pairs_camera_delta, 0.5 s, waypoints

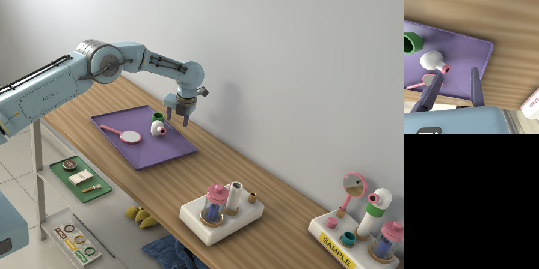R -61 -41 1370, -10 76 65, 88 37 -29, 55. Base. Camera 818, 17 -83 -53

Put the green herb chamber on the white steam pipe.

position x=-75 y=-44 z=+105 rotation rx=+3.6 ry=-1.3 rz=-2.5 | base forward=+0 left=+0 turn_left=+0.0
